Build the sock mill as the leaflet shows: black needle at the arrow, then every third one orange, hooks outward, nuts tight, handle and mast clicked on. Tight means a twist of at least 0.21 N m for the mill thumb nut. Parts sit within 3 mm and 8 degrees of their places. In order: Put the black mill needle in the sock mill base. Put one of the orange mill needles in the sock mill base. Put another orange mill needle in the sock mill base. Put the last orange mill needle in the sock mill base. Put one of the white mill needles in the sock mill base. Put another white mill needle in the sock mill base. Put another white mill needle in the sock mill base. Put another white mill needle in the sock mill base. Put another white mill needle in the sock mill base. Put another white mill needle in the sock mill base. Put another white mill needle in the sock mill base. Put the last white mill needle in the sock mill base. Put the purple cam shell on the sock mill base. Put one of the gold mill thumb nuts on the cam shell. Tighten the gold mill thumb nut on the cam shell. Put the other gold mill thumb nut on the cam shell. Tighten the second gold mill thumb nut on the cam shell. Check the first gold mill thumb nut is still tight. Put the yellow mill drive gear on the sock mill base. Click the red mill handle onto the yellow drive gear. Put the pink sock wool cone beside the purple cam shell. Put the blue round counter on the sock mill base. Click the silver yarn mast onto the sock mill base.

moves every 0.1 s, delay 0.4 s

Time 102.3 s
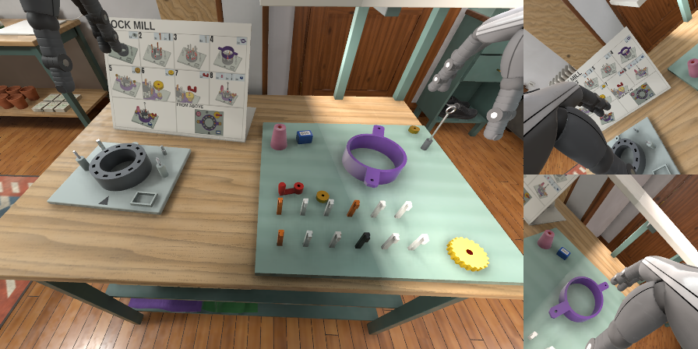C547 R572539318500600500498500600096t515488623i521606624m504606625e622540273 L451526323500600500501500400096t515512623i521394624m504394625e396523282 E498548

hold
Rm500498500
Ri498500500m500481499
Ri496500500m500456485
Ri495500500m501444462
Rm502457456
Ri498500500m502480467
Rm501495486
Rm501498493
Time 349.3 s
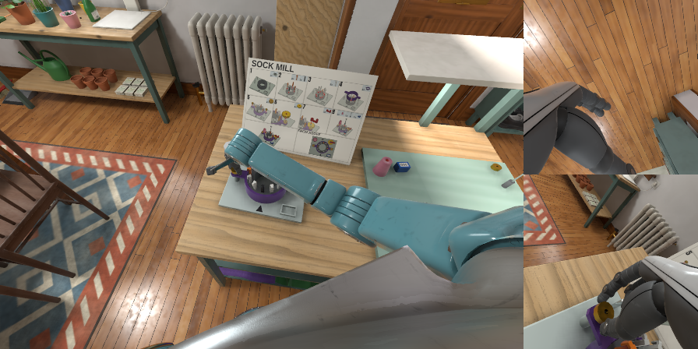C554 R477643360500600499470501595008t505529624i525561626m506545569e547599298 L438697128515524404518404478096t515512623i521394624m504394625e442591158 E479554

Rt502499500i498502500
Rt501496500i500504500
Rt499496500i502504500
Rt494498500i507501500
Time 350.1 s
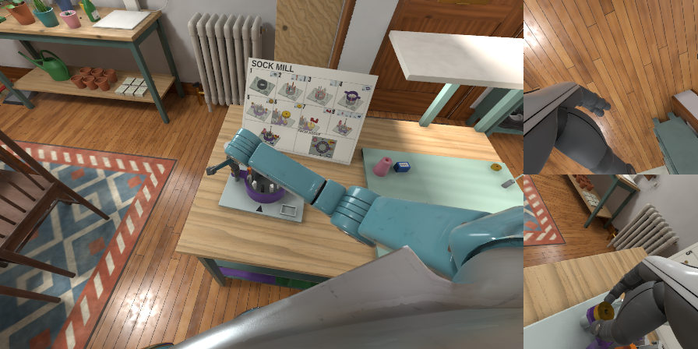C554 R477643360500600499470501595017t515524625i517567626m506545569e547599298 L438697128515524404518404478096t515512623i521394624m504394625e442591158 E479554

Rt504510499i496490498
Rt508510499i494490498
Rt509506500
Ri495495498
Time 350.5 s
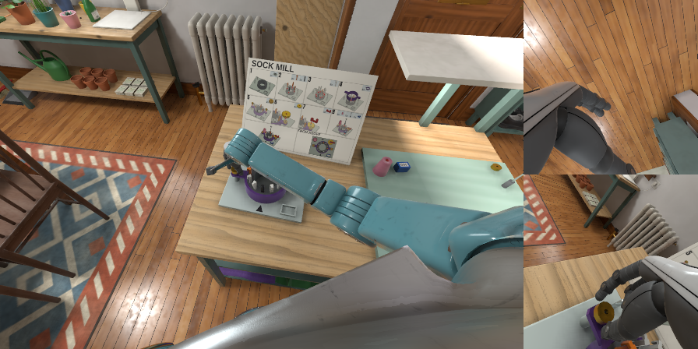C554 R477643360500600499470501595009t500529625i531562626m506545569e547599298 L437697128515524404518404478096t515512623i521394624m504394625e442591158 E479554

Rt509505499
Rt510506498i494495497
Rt510506498i494495497
Rt511507498i493494497
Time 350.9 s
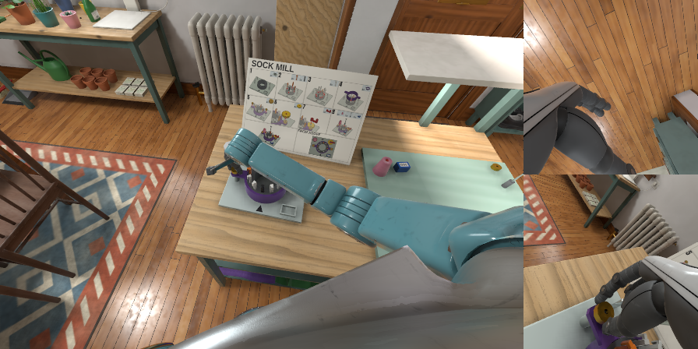C554 R477643360500600499470501595003t502532625i529557626m506545569e547599298 L437697128515524404518404478096t515512623i521394624m504394625e442591158 E479554

Rt511508498i494493498
Rt510509498i495492498
Ri496491498
Rt503499499i497501499
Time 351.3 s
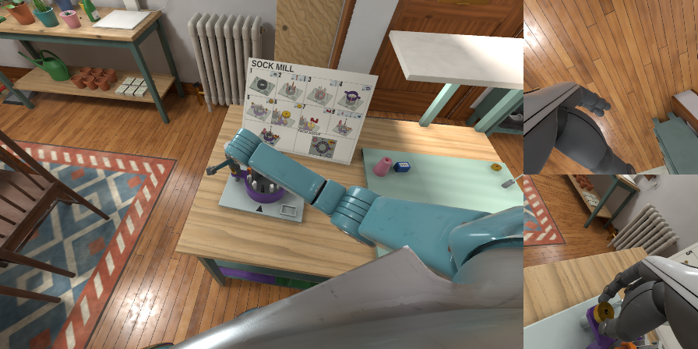C554 R477643360500600499470501595009t507529624i523561626m506545569e547599298 L438697128515524404518404478096t515512623i521394624m504394625e442591158 E479554

Rt502496499i499504499
Rt500496499
Rt496497500i504503500
Rt490500500i510499500
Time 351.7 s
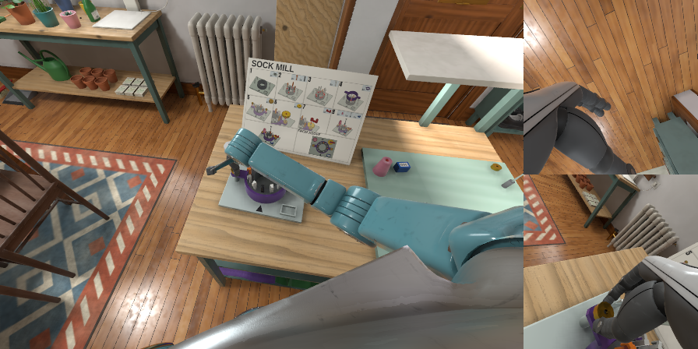C554 R477643360500600499470501595012t515528625i516564626m506545569e547599298 L437697128515524404518404478096t515512623i521394624m504394625e442591158 E479554

Rt485505500i514495500
Rt487507500i513493500
Rt494508500i506492500
Rt502510500i499491499
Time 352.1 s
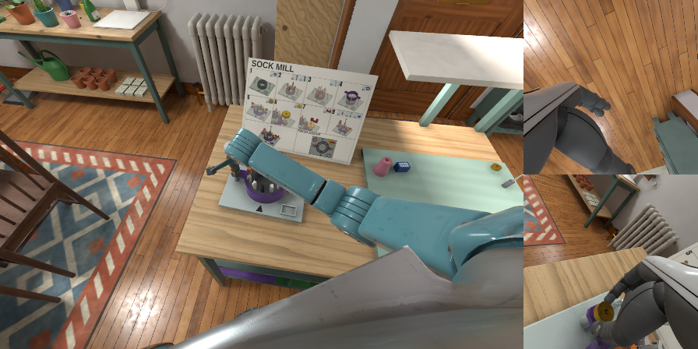C554 R477643360500600499470501595018t513523624i517568625m506545569e547599298 L437697128515524404518404478096t515512623i521394624m504394625e442591158 E479554

Rt507511500i494490498
Rt508507500
Rt508506499i495494498
Rt508505499i495495498
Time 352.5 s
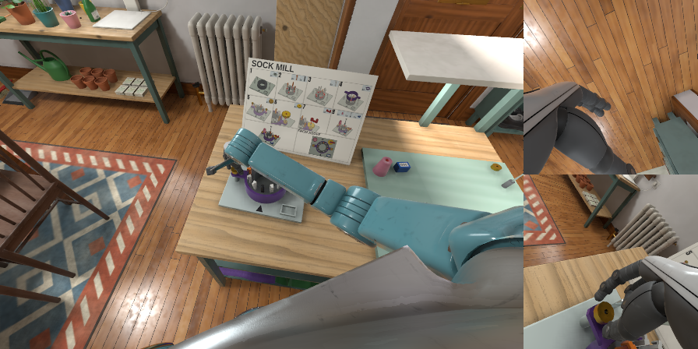C554 R477643360500600499470501595007t500530624i531560626m506545569e547599298 L437697128515524404518404478096t515512623i521394624m504394625e442591158 E479554

Rt509505499i494495498
Rt510505498i494495497
Rt511506498i494494497
Rt511507498i494493497
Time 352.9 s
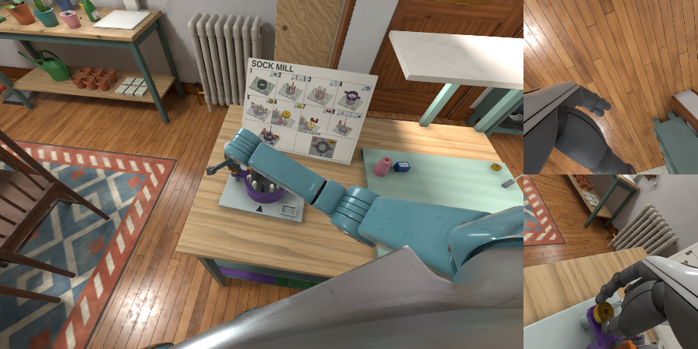C554 R477643360500600499470501595004t502532624i528558626m506545569e547599298 L437697128515524404518404478096t515512623i521394624m504394625e442591158 E479554

Rt510508498i494492498
Rt509509498
Rt505500500i497500500
Rt503497499i499502499
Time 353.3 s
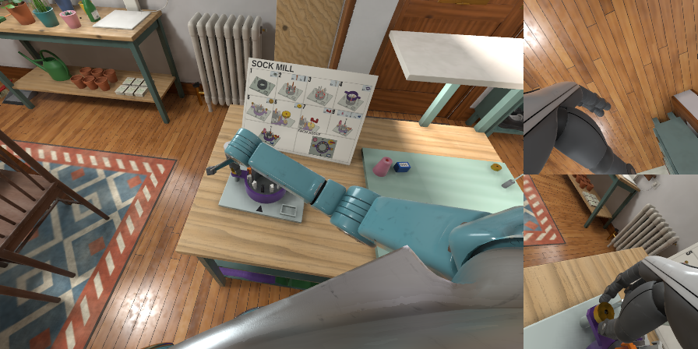C554 R477643360500600499470501595010t508529624i522562626m506545569e547599298 L438697128515524404518404478096t515512623i521394624m504394625e442591158 E479554

Rt501496499i499504499
Rt498497499i502503499
Rt492499500i508501500
Rt487503500i513497500
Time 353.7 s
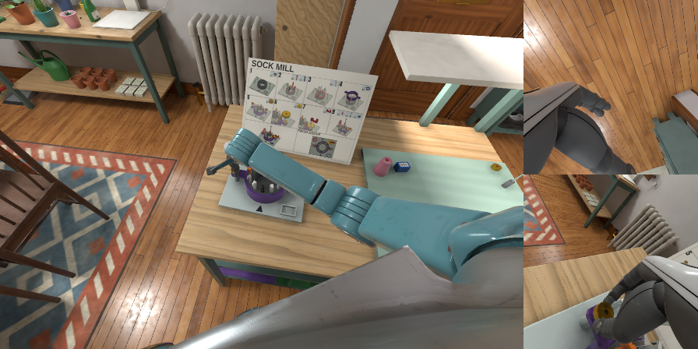C554 R477643360500600499470501595013t515527625i516565626m506545569e547599298 L438697128515524404518404478096t515512623i521394624m504394625e442591158 E479554

Rt485507500i514493500
Rt490508500i508492500
Rt498509500i501491499
Rt506510500i496490498
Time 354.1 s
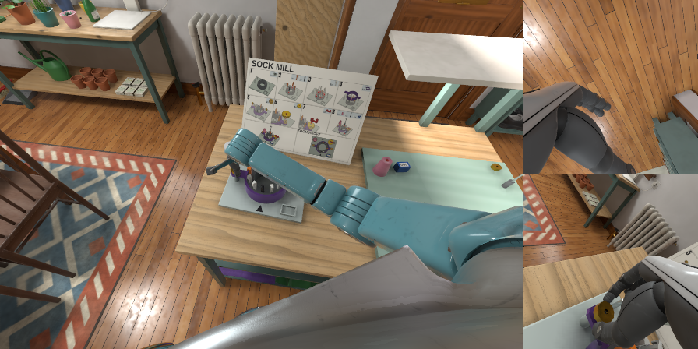C554 R477643360500600499470501595018t511524624i520568626m506545569e547599298 L437697128515524404518404478096t515512623i521394624m504394625e442591158 E479554

Rt508510500i494490498
Rt508506500i495493498
Rt508505499i495494498
R500501500t510505499i495495498
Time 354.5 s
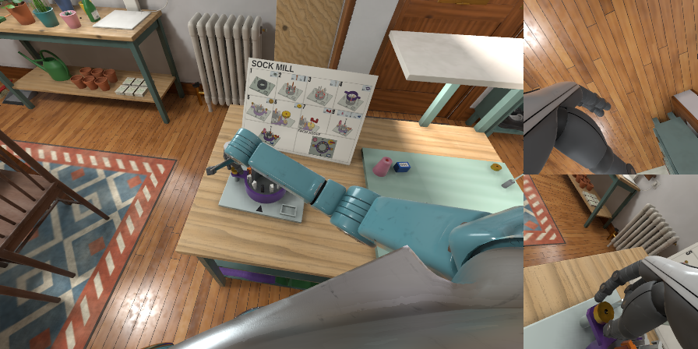C554 R477643360500600499470501595004t500532624i530558625m506545569e547599298 L437697128515524404518404478096t515512623i521394624m504394625e442591158 E479554

Rt510505499i494495498
Rt511506498i493495497
Rt512507498i494494497
Rt512508498i494493497
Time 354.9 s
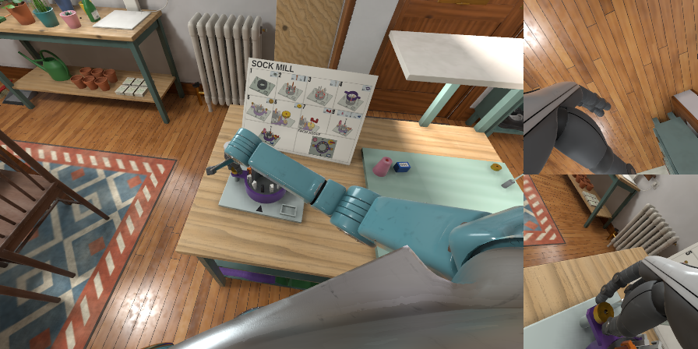C554 R477643360500600499470501595004t502532624i527558626m506545569e547599298 L438697128515524404518404478096t515512623i521394624m504394625e442591158 E479554

Rt511509498i495492497
hold
Rt504499500i497501500
Rt502496500i499503500
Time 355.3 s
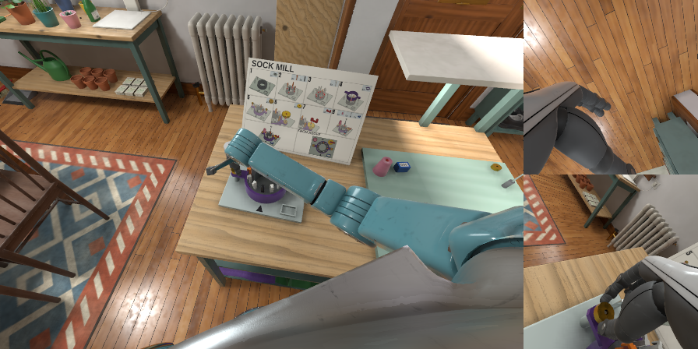C554 R477643360500600499470501595010t508528624i521563626m506545569e547599298 L438697128515524404518404478096t515512623i521394624m504394625e442591158 E479554

Rt500496500i500503500
Rt495497500i506502500
Rt488501500i511498500
Rt485506500i514494500
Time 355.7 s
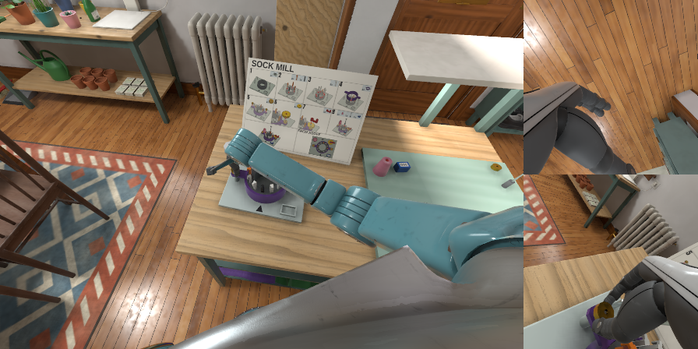C554 R477643360500600499470501595013t515526625i515565626m506545569e547599298 L438697128515524404518404478096t515512623i521394624m504394625e442591158 E479554

Rt488508499i511492499
Rt496509499i505492499
Rt503510499i498491498
Rt507510499i494490498
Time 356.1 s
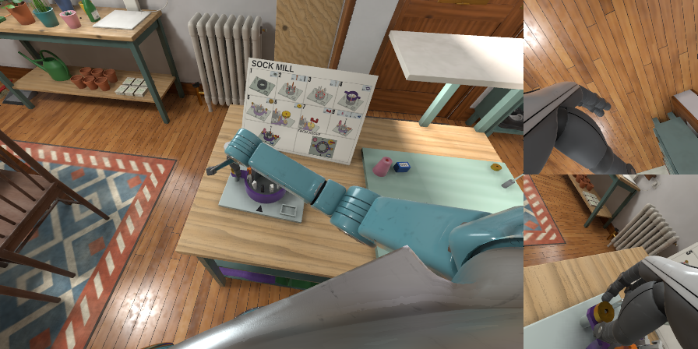C554 R477643360500600499470501595017t508524625i523567626m506545569e547599298 L438697128515524404518404478096t515512623i521394624m504394625e442591158 E479554

Rt508507500i494493499
Ri495494498
Rt509505499i495494497
Rt510505499i495494497
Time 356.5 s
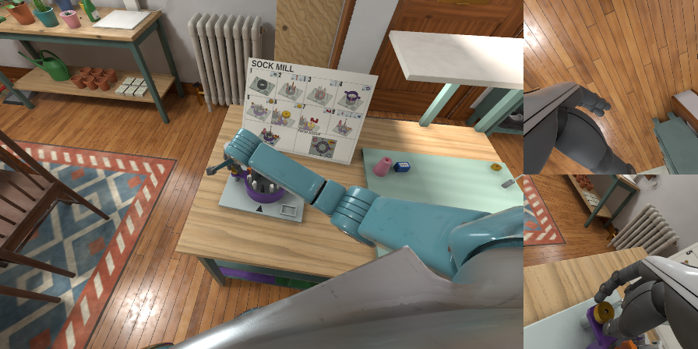C554 R477643360500600499470501595003t501533624i530558625m506545569e547599298 L438697128515524404518404478096t515512623i521394624m504394625e442591158 E479554

Rt511505498i494494497
Rt511506498i493494497
Rt511507498i493493497
Rt511508498i494492497
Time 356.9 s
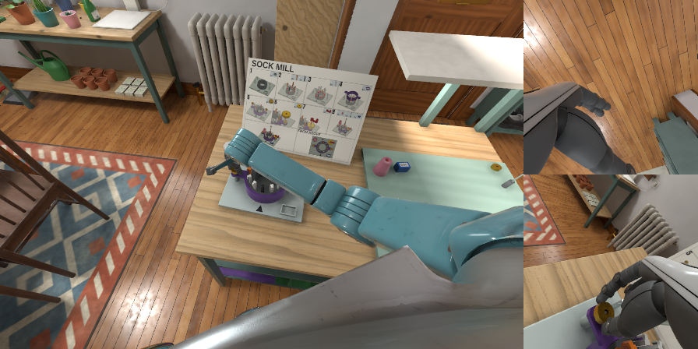C554 R477643360500600499470501595005t502532624i527559626m506545569e547599298 L438697128515524404518404478096t515512623i521394624m504394625e442591158 E479554

Rt509510498
Rt505500500i497500500
Rt502497500i499502500
Rt501496500i500503500
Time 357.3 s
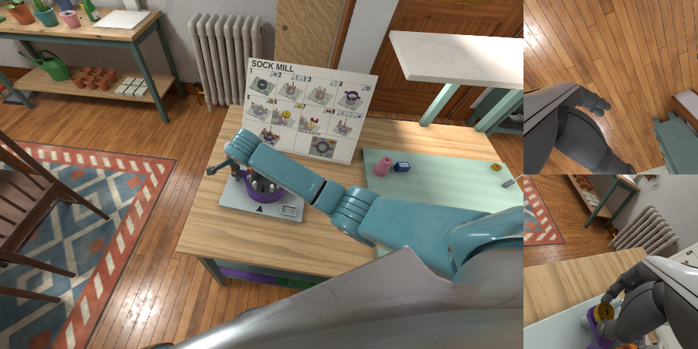C554 R477643360500600499470501595012t510527624i519564626m506545569e547599298 L438697128515524404518404478096t515512623i521394624m504394625e442591158 E479554

Rt497497500i503502500
Rt491500500i509500500
Rt485505500i513496500
Rt485508500i513493500
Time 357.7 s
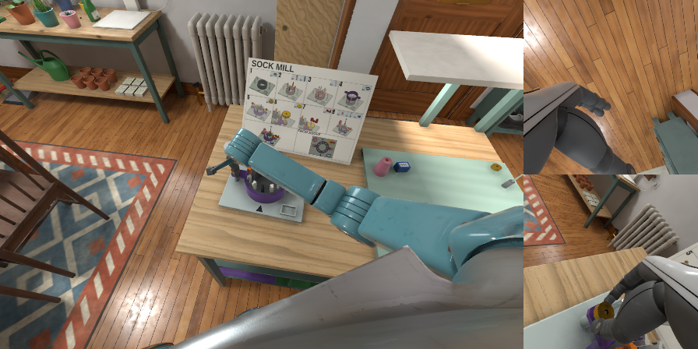C554 R477643360500600499470501595015t516525625i515566626m506545569e547599298 L438697128515524404518404478096t515512623i521394624m504394625e442591158 E479554

Rt492508499i507492499
Rt501509499i500491499
Rt507510499i495490498
Rt508509499i494491498
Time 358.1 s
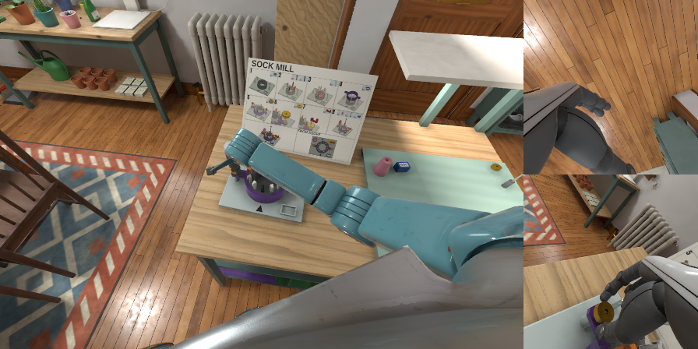C554 R477643360500600499470501595015t505525625i526565626m506545569e547599298 L437697128515524404518404478096t515512623i521394624m504394625e442591158 E479554

Rt508506500i495493498
Rt509506499
Rt510506499i495494497
Rt511506498i494495497
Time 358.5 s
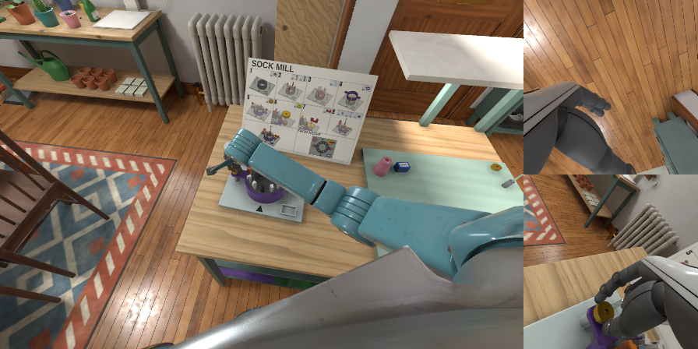C554 R477643360500600499470501595004t501532624i529558626m506545569e547599298 L437697128515524404518404478096t515512623i521394624m504394625e442591158 E479554

Rt511506498i493495497
Rt511507498i493494497
Rt510509498i493492498
Rt509510498
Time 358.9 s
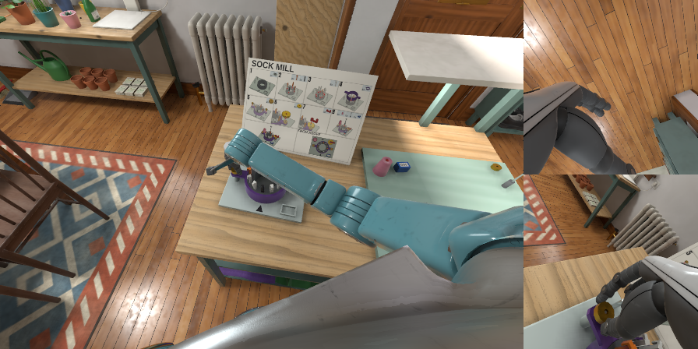C554 R477643360500600499470501595007t504530625i527559626m506545569e547599298 L437697128515524404518404478096t515512623i521394624m504394625e442591158 E479554

hold
Rt502498499i498501499
Rt501496499i499504499
Rt499496499i501504499
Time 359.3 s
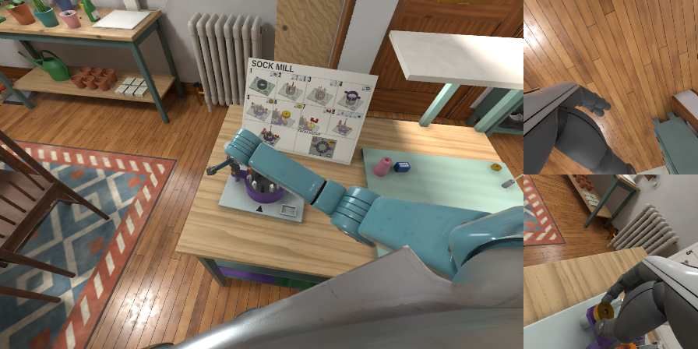C554 R477643360500600499470501595012t512527625i518564626m506545569e547599298 L437697128515524404518404478096t515512623i521394624m504394625e442591158 E479554

Rt494498500i507502500
Rt487502500i512498500
Rt485507500i514494500
Rt489508500i510492500
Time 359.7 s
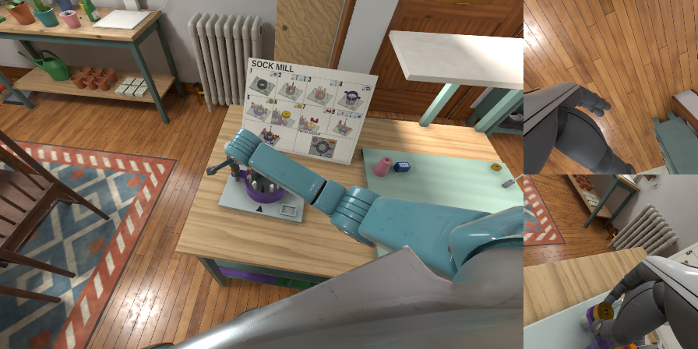C554 R477643360500600499470501595016t515525624i515566626m506545569e547599298 L437697127515524404518404478096t515512623i521394624m504394625e442591158 E479554

Rt497509500i503492499
Rt504510500i496490499
Rt508510499i494490498
Rt508506500i495493499
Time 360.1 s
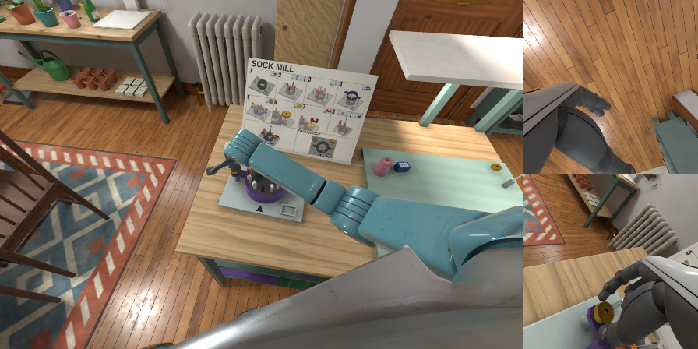C554 R477643360500600499470501595012t502527624i529564626m506545569e547599298 L437697128515524404518404478096t515512623i521394624m504394625e442591158 E479554

Rt509505500i496494498
Rt509505499i495495497
Rt510506499i495495497
Rt511506498i494495497
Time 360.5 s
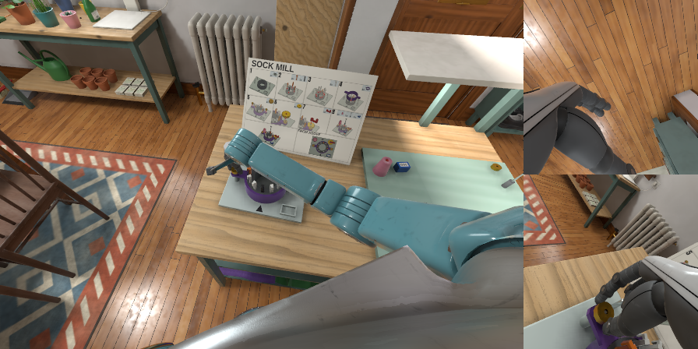C554 R477643360500600499470501595003t501533624i528557626m506545569e547599298 L437697128515524404518404478096t515512623i521394624m504394625e442591158 E479554

Rt511506498i494494497
Rt511507498i494493498
Rt510508498i494492498
hold
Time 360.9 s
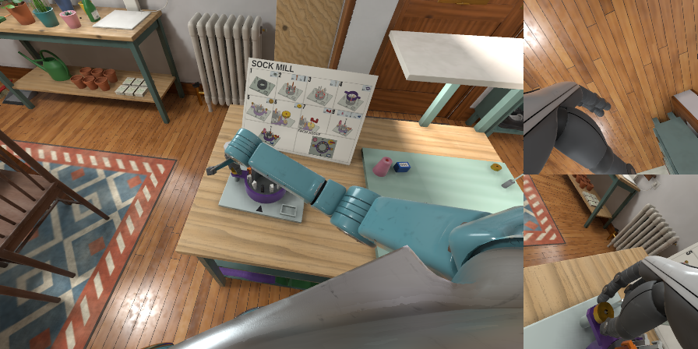C554 R477643360500600499470501595007t505530625i525560626m506545569e547599298 L437697128515524404518404478096t515512623i521394624m504394625e442591158 E479554

Rt504499499i497501499
Rt502496499i499504499
Rt501496499
Rt496497500i504503500
